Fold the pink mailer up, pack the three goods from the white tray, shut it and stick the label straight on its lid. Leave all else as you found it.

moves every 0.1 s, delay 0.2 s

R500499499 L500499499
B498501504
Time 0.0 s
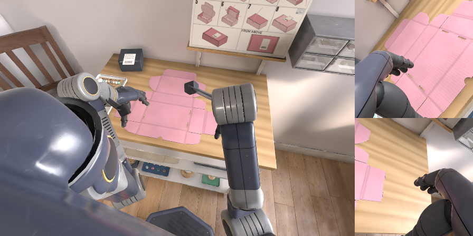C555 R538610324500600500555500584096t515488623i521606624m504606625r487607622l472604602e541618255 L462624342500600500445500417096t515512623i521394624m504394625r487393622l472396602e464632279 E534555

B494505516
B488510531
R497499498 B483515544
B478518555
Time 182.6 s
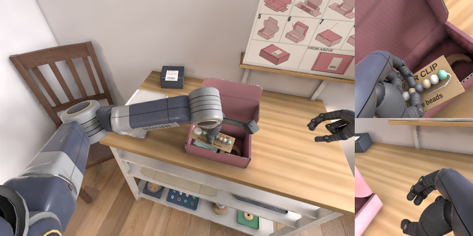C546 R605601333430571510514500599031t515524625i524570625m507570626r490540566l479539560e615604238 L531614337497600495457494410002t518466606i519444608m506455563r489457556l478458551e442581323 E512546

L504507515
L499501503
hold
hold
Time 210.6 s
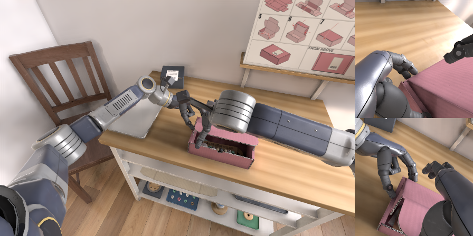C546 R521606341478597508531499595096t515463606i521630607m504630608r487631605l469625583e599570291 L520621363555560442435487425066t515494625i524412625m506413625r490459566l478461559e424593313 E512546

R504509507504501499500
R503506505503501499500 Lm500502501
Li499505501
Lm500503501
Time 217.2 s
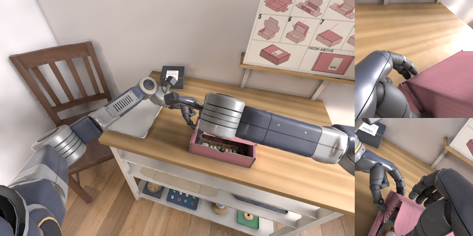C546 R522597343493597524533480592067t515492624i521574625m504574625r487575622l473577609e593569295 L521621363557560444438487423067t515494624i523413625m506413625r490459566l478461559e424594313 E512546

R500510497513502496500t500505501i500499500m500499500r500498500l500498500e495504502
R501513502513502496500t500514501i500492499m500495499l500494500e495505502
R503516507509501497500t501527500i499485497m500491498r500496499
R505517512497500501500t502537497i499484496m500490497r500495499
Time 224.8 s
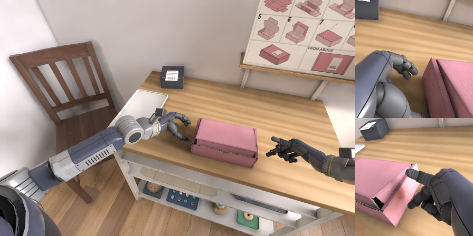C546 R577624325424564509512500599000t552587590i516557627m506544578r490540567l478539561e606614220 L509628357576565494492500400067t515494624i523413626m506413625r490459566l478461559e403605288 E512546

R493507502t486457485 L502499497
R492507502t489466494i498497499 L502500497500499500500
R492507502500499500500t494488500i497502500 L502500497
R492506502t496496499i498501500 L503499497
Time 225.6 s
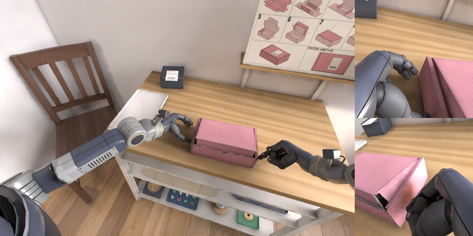C546 R572629327424564508510500599000t524544580i517549625m506543575r490541566l478539560e603617222 L511628355576565495493500400067t515494624i523413626m506413625r490459566l478461559e405607288 E512546

R496497501t499500500 L503498499
R498494502499498500500i499500500 L503495500499500500500
R500489505498497500500t499500500i500499500 L504490503498502500500t503500501
R501484508497497500500i500500501 L505485507497503500500t505500501
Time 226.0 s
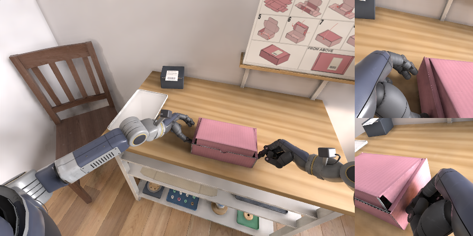C546 R570628328424564507510500600000t522544580i517547624m506543575r490541566l478539560e603617223 L512627355576565495493500400066t512494624i523413626m506413625r490459566l478461559e406608288 E512546

R502480511497496501500i500502501 L505482511497504500500t506500501
R502479514497495501500e520478526 L506481513496505500500t507500500e502474525
R502480516496495501500 L507483515496504500500e505475524
R503482517496495501500i499503501 L507484516496504499500t507500500
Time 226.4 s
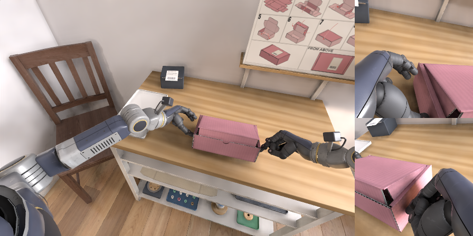C546 R571621332423564500504505600000t521544580i518546624m506543575r490541566l478539560e610611229 L514621359575565487487495401066t512494625i523413626m506413625r490459566l478461559e406601296 E512546

R502486516497496501500 L507487515497503499500
R502489513498497500500 L506490512498502500500
R500492508499498500500i499504501 L504493507498502500500t506500501
R498496503i499504501
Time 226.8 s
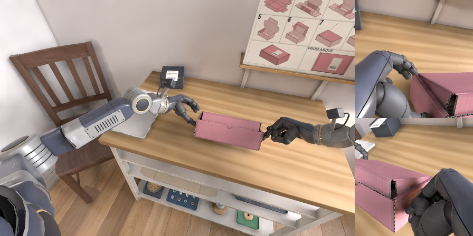C546 R573615339423563491498511599000t521544580i517546624m506543575r490541566l478539560e616603241 L517615366574564479481490402066t514494624i523413626m506413625r490459566l478461559e409592305 E512546

Ri499505501 L501499499
R498498499 Lt506500500
hold
Lt506500500
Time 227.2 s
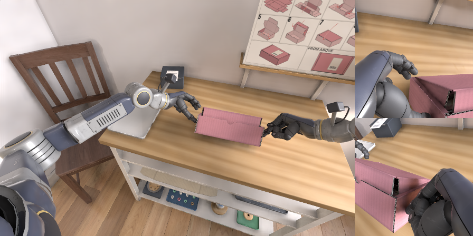C546 R574614340423564490497512599000t521544580i518546624m506543575r490541566l478539560e617600244 L517614367574563477480489403067t514494625i523413626m506413625r490459566l478461559e411591307 E512546

Ri499506502
hold
hold
R496504493501501500500i499506502 L499504492501498500500
R494509486503503500500i499506502 L496508485503496500500t506499500
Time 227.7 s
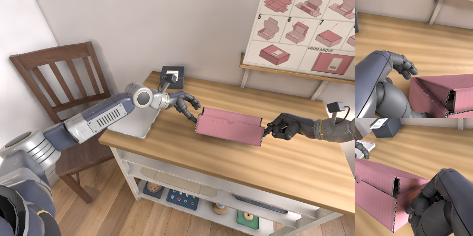C546 R574614340423564490497512599000t521544580i517547624m506543575r490541566l478539560e617600244 L517614367574563477480489403067t515494625i523413626m506413625r490459566l478461559e411591307 E512546

R492513481504504500500 L494512481504495499500e489511485
R491516479504504500500 L494515479504495499500
R492518481504504500500e485520472 L495517480504494499500
R493518484504504500500e483518474 L496517482504494499500
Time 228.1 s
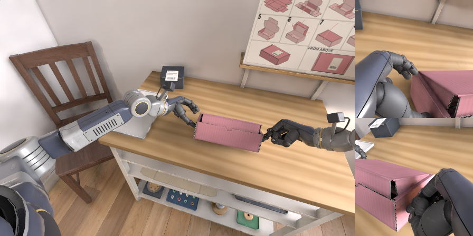C546 R573617336423564495501508600000t521544580i517549625m506543575r490541566l478539560e614606237 L515617363575564483484492402066t515494624i523413626m506413625r490459566l478461559e407593302 E512546

R493517487504504500500e482517480 L497515486503496499500
R494514490503503500500i500502501 L499514489502497500500t505501500
R495511493502502500500 L500511492502497500500
R497508495i500501500 L499507495
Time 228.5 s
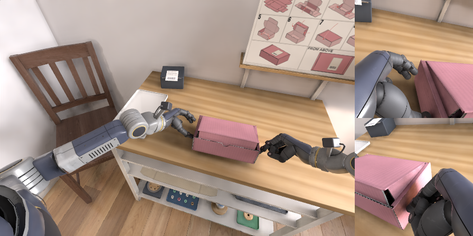C546 R571625329424564505508502600000t521544580i517550625m506543575r490541566l478539560e607614226 L513625357576564492491498400065t515493624i523413626m506413625r490459566l478461559e405602293 E512546

R503504496 L494503498t506502500
R509497496i500498500 L489498502500499499500
R510477496 L485487506t500501500
R506458497501499499500e520482505 L484477508t496500500e487478507
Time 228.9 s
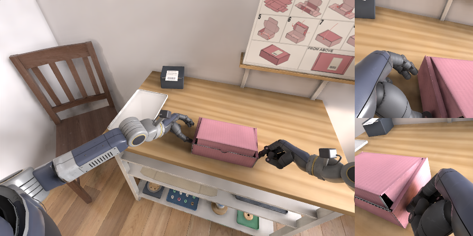C546 R571629327424564507510500600000t521544580i517551625m506543575r490541566l478539560e603617222 L511628355576564494493500400066t518494624i523413626m506413625r490459566l478461559e405606289 E512546

R499461500503495494500e522479510 L483472509t495499500
R494473502505491490500e519481515 L484473509
R490483503506489488500e515484516 L491484506
R489490504507489487500
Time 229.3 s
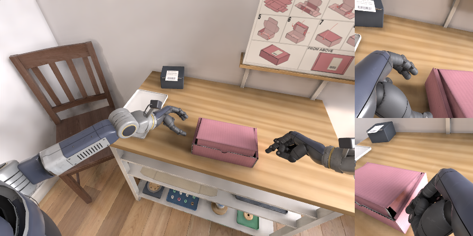C546 R574616327426567506507498600000t521544580i517547624m506543575r490541566l478539560e610610224 L505620359577564495493500400067t517494624i523413626m506413625r490459566l478461559e399598290 E512546

R490493504507489487500 L500499499
R489494503506489488500
R489495503506488487500
R489496503507488487500
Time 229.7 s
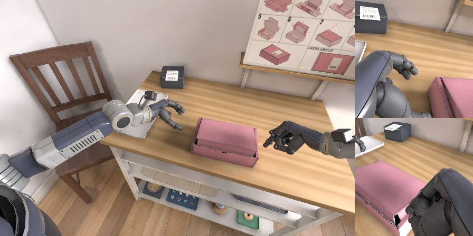C546 R570611328440580502488489599000t521544580i517547624m506543575r490541566l478539560e616604231 L502615360577564495493500400066t515494624i523413626m506413625r490459566l478461559e398594291 E512546

R488496503507489488500
R487495504506489487500
R484496505506489487500
R478497505506490488500e504486521
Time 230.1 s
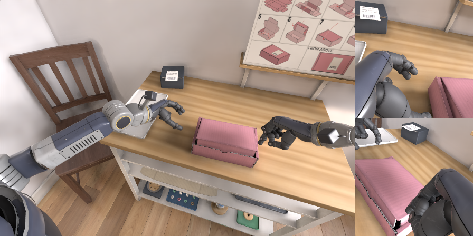C546 R566609330457590501468483593000t521544580i517547624m506543575r490541566l478539560e618599238 L502615360577564495494500400066t515494624i523413626m506413625r490459566l478461559e398595291 E512546

R466501508504493492500e500488526
R459503511502496496500e495494530
R472503507e495498520
R491500502501500500500
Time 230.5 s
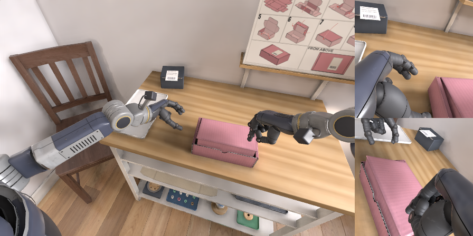C546 R556609333472596503452483586000t521544580i517547624m506543575r490541566l478539560e620593248 L502616360577564495493500400066t515494624i523413626m506413625r490459566l478461559e398595291 E512546

R500499499
hold
R500501499
R501509500
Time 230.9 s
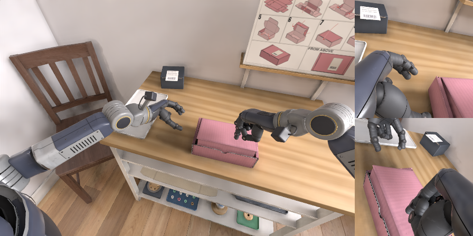C546 R549610335474596504450483585000t521544580i517547624m506543575r490541566l478539560e619593253 L502616360577564495494500400066t515494624i523413626m506413625r490459566l478461559e398595291 E512546

R502518500500499500500
R502520498
R501519497
R500518498
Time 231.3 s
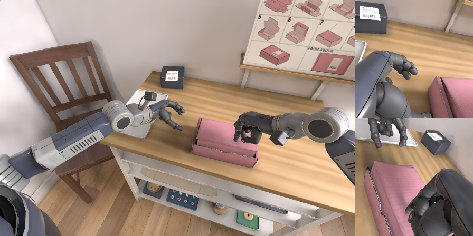C546 R549614336473596503450483585000t521544580i517547624m506543575r490541566l478539560e618596251 L502616360577564495493500400066t515494624i523413626m506413625r490459566l478461559e398595291 E512546

R500515499
R500509499
hold
R500507499i499503501
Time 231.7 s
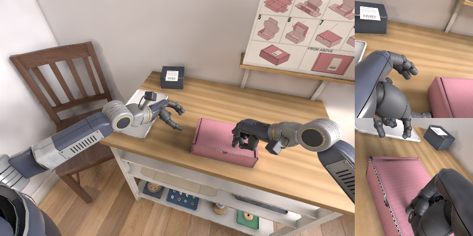C546 R549621335473596504450482585000t521544580i518546624m506543575r490541566l478539560e616600249 L502616360577564495493500400066t515494624i523413626m506413625r490459566l478461559e398595291 E512546

Re501499500
hold
Ri499504501
R501504499i499505501 L500499500501499501500t500495500i500503500m500504500
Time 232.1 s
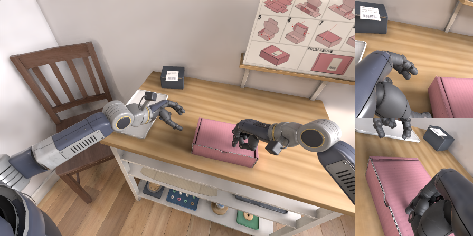C546 R549621336473596505450482585000t521544580i517546624m506543575r490541566l478539560e616600249 L503616360577564495493500400066t515494624i523413626m506413625r490459566l478461559e398595291 E512546

R504488498 L499495502504495506500t500488500i500510500m500512500
R510470498 L498490503507491511500t500488500i500511500m500512500
R520464498i499503501 L496486503509490512500t500489500i500511500m500512500
R531472498i500502501e510484495 L496486503509489512500t500490500i500512500m500510500
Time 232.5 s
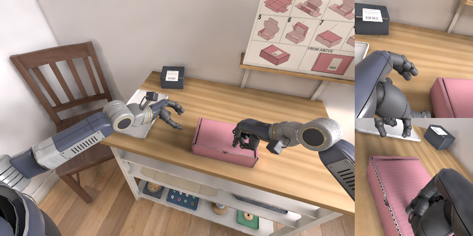C546 R550619335474596503450483585000t521544580i517547624m506543575r490541566l478539560e617598249 L502615361574567499497502400057t515489624i523416626m506417625r490459566l478461559e399595291 E512546

R539484499i500501500e508489490 L497488504509489512500t500492500i500506500m500505500
R544493501e505495488 L497489505509489513500t500498500i500505500m500504500
R546496502e504497490 L497490508510490513500m500501500
R545497502e503497493 L497491511511491513500t500495499i500505499m500504499r500500499l501500499
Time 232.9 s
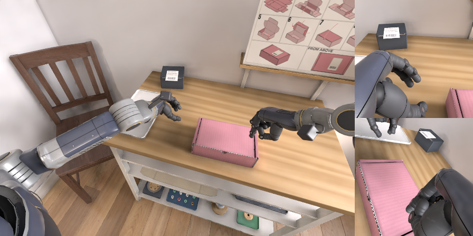C546 R563607335474596504450483585000t521544580i517548625m506543575r490541566l478539560e621592247 L500610364559578520511516402030t515476624i523431626m506431625r490459566l478461559e403596296 E512546

R544497501e503496495 L497494515511492512500t500498500i500501500m500501500l501500500
R541497501e503494497 L496497520512493512500t500495499i500502499m500503499
R525498500 L496501527514496512500t499501500i500498500m500499500
R507499500 L496505533515499512500i500499500e508495508
